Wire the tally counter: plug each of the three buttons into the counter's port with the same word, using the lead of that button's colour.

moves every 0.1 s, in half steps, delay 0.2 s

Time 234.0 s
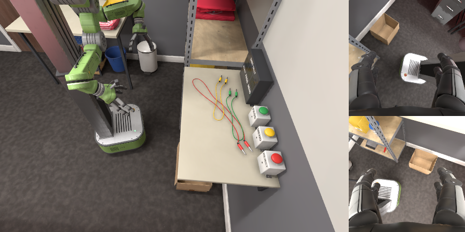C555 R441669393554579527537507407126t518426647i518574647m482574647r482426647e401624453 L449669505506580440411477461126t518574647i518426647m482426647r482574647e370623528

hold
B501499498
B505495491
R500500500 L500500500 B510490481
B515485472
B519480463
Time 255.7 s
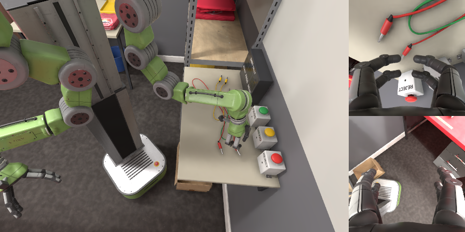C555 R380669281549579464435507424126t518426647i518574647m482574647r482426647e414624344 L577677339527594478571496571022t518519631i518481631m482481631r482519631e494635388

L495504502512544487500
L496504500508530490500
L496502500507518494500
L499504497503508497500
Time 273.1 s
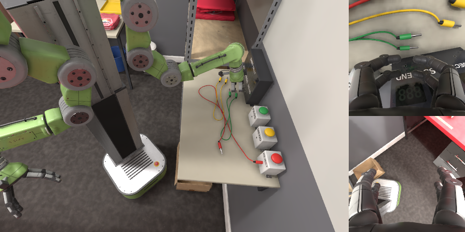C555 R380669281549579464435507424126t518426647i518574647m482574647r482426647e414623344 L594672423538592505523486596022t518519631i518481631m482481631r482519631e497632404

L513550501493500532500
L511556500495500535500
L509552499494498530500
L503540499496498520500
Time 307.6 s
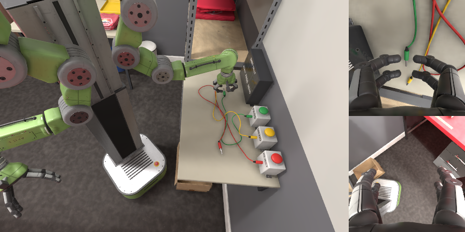C555 R379669281549579464435507424126t518426647i518574647m482574647r482426647e414622344 L577681426519597517402518507022t518519631i518481630m482480631r482519630e490624402

L506534500497500512500
L499522502t500498500i500503500m500503500r500498500
L494512500t500495500i500505500m500505500r500495500
Lm500505500
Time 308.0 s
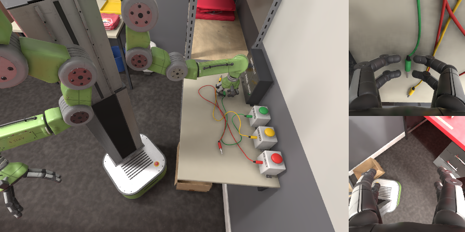C555 R380669281549579464435507424126t518426647i518574647m482574647r482426647e414622344 L580690426501599514400500508022t518519631i518481630m482480631r482519630e503622404

Li500505500m500505500r500495500
Lt500497500i500505500m500505500r500495500
Li500505500m500505500r500495500
Lt500497500i500505500m500505500r500495500
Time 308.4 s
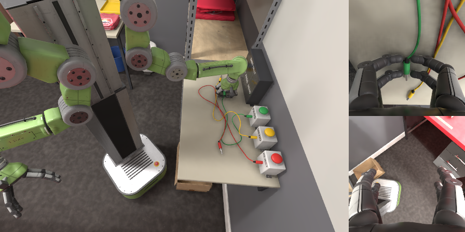C555 R379669281549579464435507424126t518426647i518574647m482574647r482426647e414622344 L579692426501599514400500507013t518514631i518485630m482485631r482515630e503623404

Lt500497500i500499500m500500499r500501500
Lt500496500i500499500
Lt500495499
hold
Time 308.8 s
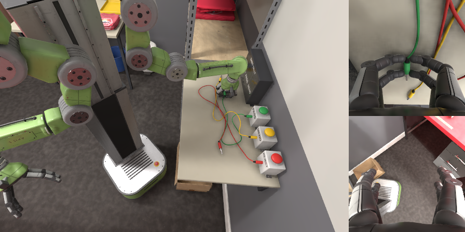C555 R380669281549579464435507424126t518426647i518574647m482574647r482426647e414622344 L580691426501599514400500507007t518512631i518489631m482488631r482512631e503623404

Lt500496500
Lt500496500
Lt500496500
Lt500496500
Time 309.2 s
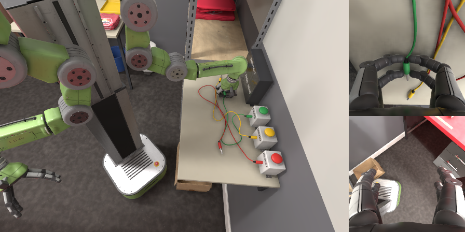C555 R380669281549579464435507424126t518426647i518574647m482574647r482426647e414622344 L580692426501599514400500508005t518509631i518487631m482487630r482513631e503623404

Lt500500499r500499499
Lt500493495i500513493m500511495r500488494
Lt500487488i500523484m500521486r500478485
Lt500481485i500529478m500528479r500472479
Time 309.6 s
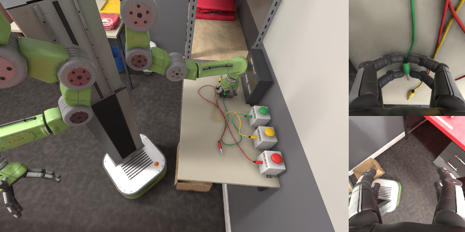C555 R380669281549579464435507424126t518426647i518574647m482574647r482426647e414622344 L580691426501599514400500508004t518506631i518486631m482487630r482514631e503623404

L500496500
L497488501t500483486i500526481m500527479
L499478502
L498466506m500528479r500472478
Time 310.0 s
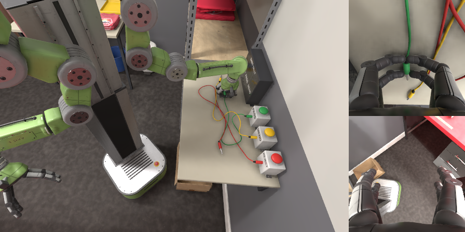C555 R380669281549579464435507424126t518426647i518574647m482574647r482426647e414622344 L580691426501599514400500507000t518506630i518490629m482488630r482513630e503623404

L495456511500504500500t500485489i500522485m500525482r500476483
L494448519500514496500t500488491i500518488m500521486r500480486
L495452524500526494500t500487490i500520487m500523484r500479485
L495466524502536490500
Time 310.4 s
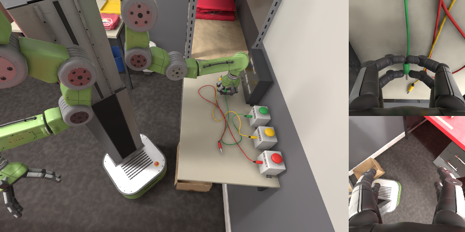C555 R380669281549579464435507425126t518426647i518574647m482574647r482426647e414622344 L580685427502599514400500508000t518506630i518490629m482487631r482512630e503621404

L498478525503546488500
L500484526505550487500
L500490526507552488500t500485489i500522485m500525482r500476483
L500496526508554490500t500483487i500524482m500527479r500474480
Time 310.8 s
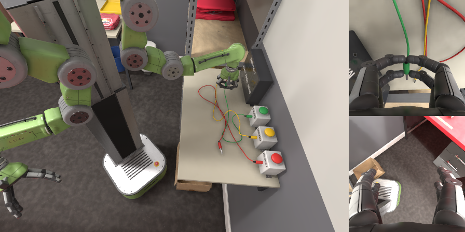C555 R380669281549579464435507425126t518426647i518574647m482574647r482426647e414622344 L579678432512598513406507533000t518506630i518490629m482487631r482512630e498622405

L501500524510554491500t500482486i500525481m500528478r500473479
L504502523513552490500
L504508523514552493500
L506510522516552493500
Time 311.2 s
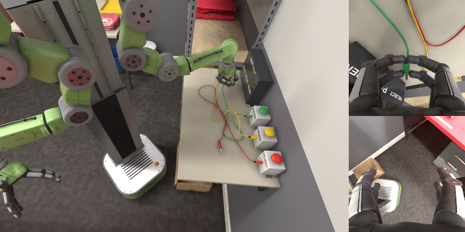C555 R380669281549579464435507424126t518426647i518574647m482574647r482426647e414622344 L580677436523597511422511562000t518506630i518490629m482487631r482512630e493625405

L508512518517552496500
L509514515519550497500
L513516512518550499500
L514520508518550499500
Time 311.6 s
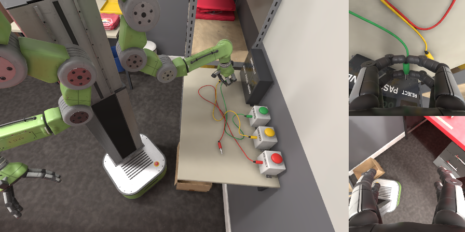C555 R380669281549579464435507424126t518426647i518574647m482574647r482426647e414622344 L582679441533594510456505589000t518506630i518490629m482487631r482512630e491627406

L516518504517548500500
L515518500516542502500
L516512498514532502500
L510510497510522502500
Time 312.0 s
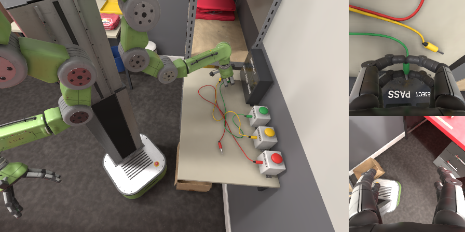C555 R380669281549579464435507424126t518426647i518574647m482574647r482426647e414622344 L585683443537593510490494599000t518506630i518490629m482487631r482512630e492629407

L507504499504512500500t500485489i500522485m500525482r500476483
L505502498t500487491i500519488m500522485r500480486
L504500500
hold
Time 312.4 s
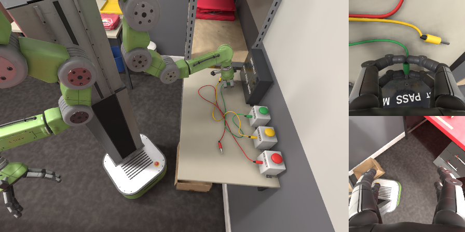C555 R380669281549579464435507424126t518426647i518574647m482574647r482426647e414622344 L588685443537592510508486599000t518506630i518490629m482487631r482512630e494630407

L500498500
hold
hold
L508496501494502509500
L519492501490502515500
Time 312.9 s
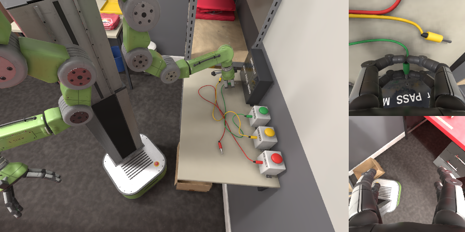C555 R380669281549579464435507424126t518426647i518574647m482574647r482426647e414622344 L589685443538592510508486599000t518506630i518490629m482487631r482512630e495630408

L524490503488504519500t501486490i500520487m500523484r500478485
L523492503488504519500t501487490i500519487r500479485
L524492503490502515500t500486490i500520487
L523492501491502511500t500484488i500522484m500525481r500476482
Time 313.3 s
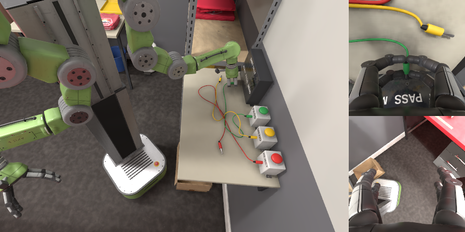C555 R380669281549579464435507424126t518426647i518574647m482574647r482426647e414622344 L593684443528596503511494599000t518506630i518490629m482487631r482512630e503626411

L520492498495502507500t500485489i500522485m500525482r500477483
L520494498t500487490i500519487m500522484r500479485
L522496498i500519488m500522485r500480486
L525496497
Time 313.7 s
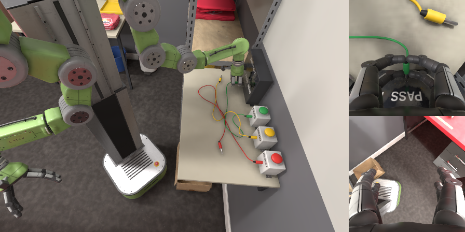C555 R380669281549579464435507424126t518426647i518574647m482574647r482426647e414622344 L598684443520598498512500599000t519506630i518490629m482487631r482512630e513621415

L525498497t500486490i500520487m500523484r500478485
L524496499i500519487m500522485r500479486
L518498499t500485489i500521486m500524483r500477484
Lt500484487i500524483m500527480r500475481
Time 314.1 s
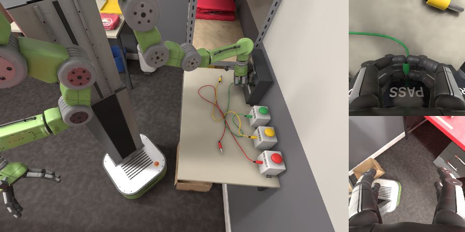C555 R379669281549579464435507424126t518426647i518574647m482574647r482426647e414622344 L603683443520598498512500599000t518506630i518490629m482487631r482512630e518618416

Lt500482486i500526481m500529477r500473479
hold
Li500525481
L507498499t500488490i500519487m500523484r500479485
L504498500500498500500t500500497i500506496m500509494r500493495
L503498499t500509501i500495501m500498499r500503500
L500498500499500502500t500510500i500493501m500497499r500505500
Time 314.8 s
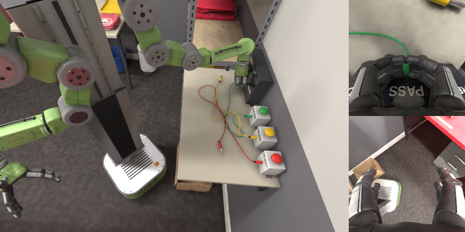C555 R379669281549579464435507424126t518426647i518574647m482574647r482426647e414622344 L603683443520598498512500599000t519506630i518490629m482487631r482511630e519618416

L494498500500500504500t500509501i500492502m500496500r500505501
L483500500500498506500
L470500499501496507500t500501500i500499500r500501500
L463498500501496507500t500499500i500501500
